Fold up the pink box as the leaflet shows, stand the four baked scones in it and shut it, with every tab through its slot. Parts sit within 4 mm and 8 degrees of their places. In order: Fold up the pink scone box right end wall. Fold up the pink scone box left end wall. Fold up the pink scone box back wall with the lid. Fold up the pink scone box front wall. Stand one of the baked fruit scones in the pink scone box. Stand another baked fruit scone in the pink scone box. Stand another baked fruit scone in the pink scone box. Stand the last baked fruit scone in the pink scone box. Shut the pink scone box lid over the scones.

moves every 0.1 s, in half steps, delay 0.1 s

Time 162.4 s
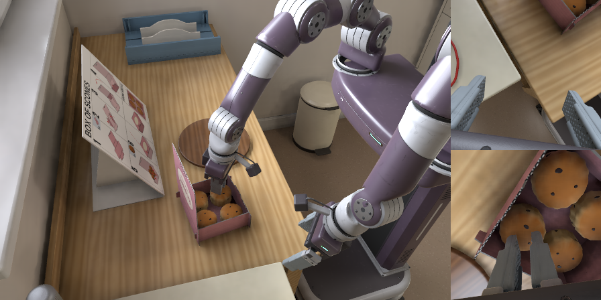C545 R496688404491599504461500408016e540582433 L539673353460589521545499589094e585557358

R503492455
R510496459
R520498463
R527500467
R534502472
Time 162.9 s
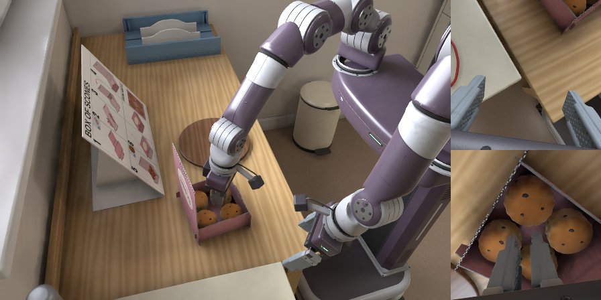C545 R497687394491599505461501408016e542585428 L539673353460589521545499589094e585557358

R535504476
R525504486
R511508497
R501510501
R500512503
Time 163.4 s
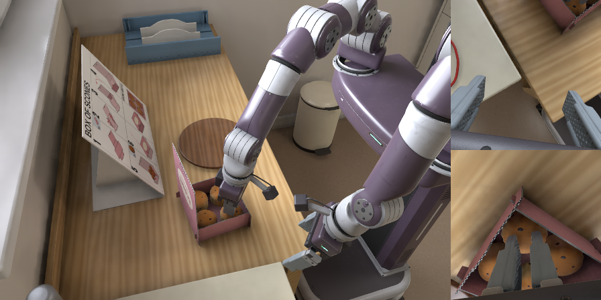C545 R504688388491599505461501408016e545586424 L539673353460589521545499589094e585557358

R499506504
R496504507
R494504509
R496502507
R499494507
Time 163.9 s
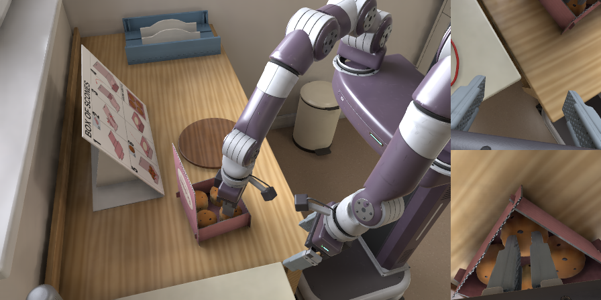C545 R503690388491599504461500408016e545587424 L539673353460589521545499589094e585557358

R500484506
R500484503
hold
hold
hold
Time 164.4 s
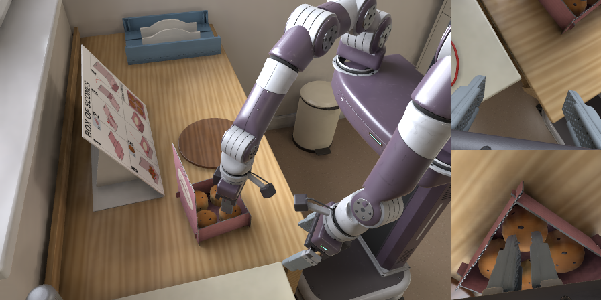C545 R503688389491599504461500408016e545585425 L539673353460589521545499589094e585557358

R493464504493506501484
R482428510483512503500
R466406520476516504500
R453402533470520504500
R445398538466524506500
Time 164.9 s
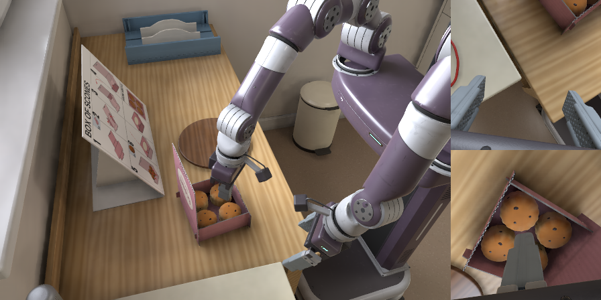C545 R498675391489599495454490412000e545575431 L539673353460589521545499589094e585557358

R439396538463524506500
R436396530463524506500
R434402519466522506500
R429422497475518506500
R429448480483512503500
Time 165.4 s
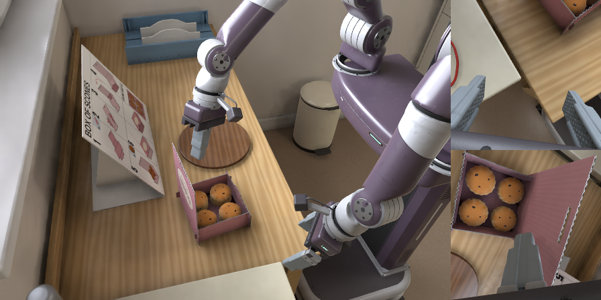C545 R482648399479592467439461431000e546560448 L539673353460589521545499589094e585557358

R435484475490506501500
R446512480
R469534489
R493544496
R518532507
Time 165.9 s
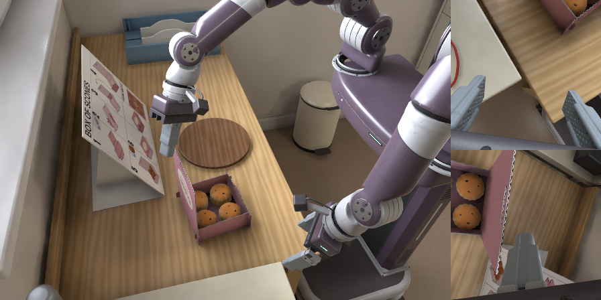C545 R466646394476589460435455439000e537568447 L539673353460589521545499589094e585557358

R541516515
R562508525500502500500
R579512531
R592530538501500496500
R599552539
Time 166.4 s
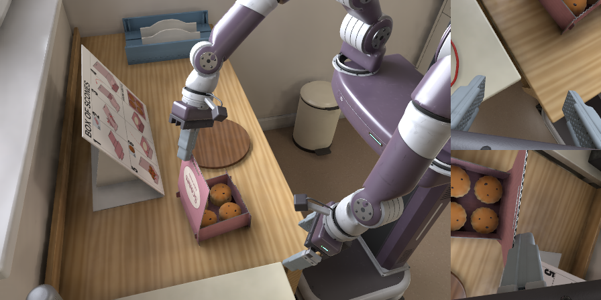C545 R478652398475588460435454439000e544562449 L539673353460589521545499589094e585557358

R591576536501498496500
R576590531503498494500
R551588522
R531578514501500496500
R517562508
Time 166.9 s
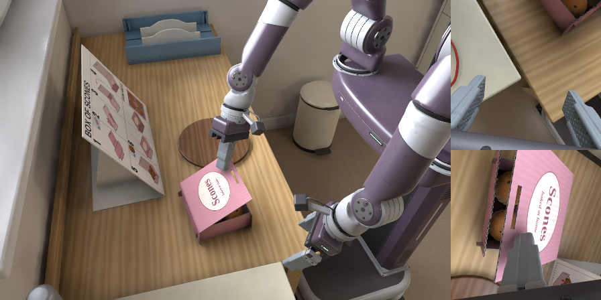C545 R499671406478590462434458438000e549565451 L539673353460589521545499589094e584557358

R510546504
R504534501
R500524500
R499512501
hold
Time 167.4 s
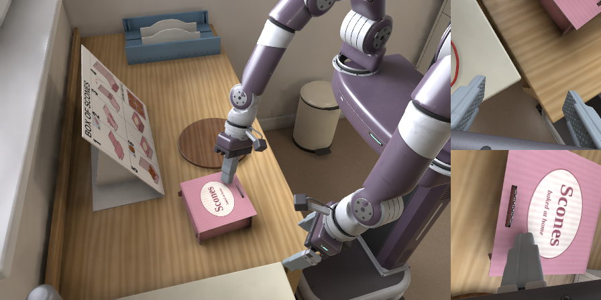C545 R501684407479590462433459438000e548575450 L539673353460589521545499589094e585557358

hold
R500488503
R501470504501502499500
R501446516497510497500
R503434534496518496528
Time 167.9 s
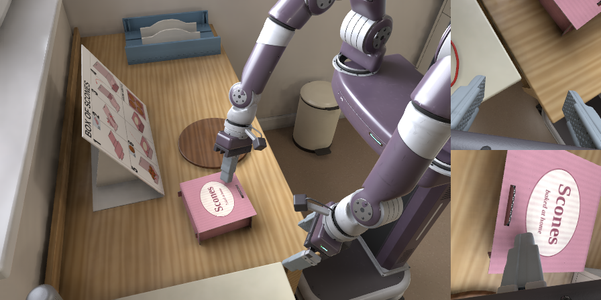C545 R501681408479590462433459438000e548573450 L539673353460589521545499589094e584557358

R503436551494524492500
R503446565494530489540
R503454576494534489533
R505460586493536487540
R505464589493538487533
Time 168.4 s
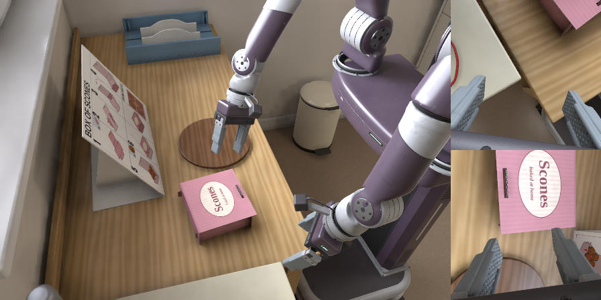C545 R501666421477590463418461458061e554559460 L539673353460589521545499589094e585557358

R505468583493536487500
R504480552497524492500
R503492520
R501498504
R501500501500500500500
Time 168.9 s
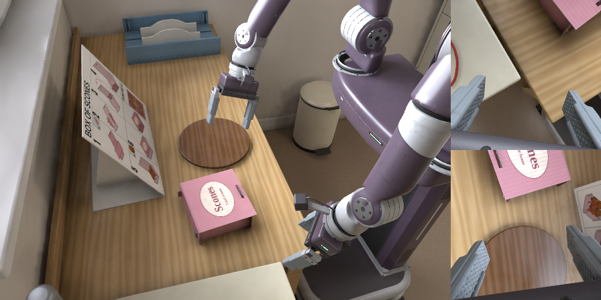C545 R502660437475590464407467481094e557552468 L539672353460589521545499589094e584557358

hold
hold
hold
hold
hold
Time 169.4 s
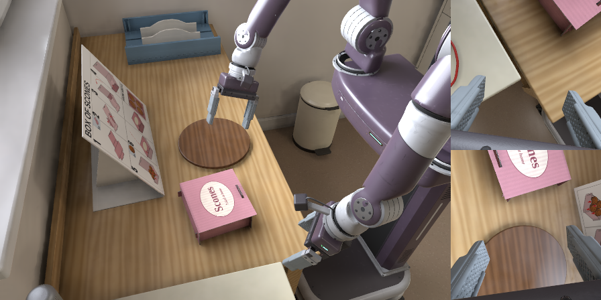C545 R502660437475590464407467481094e557553469 L539673353460589521545499589094e585557358

hold
hold
hold
hold
hold
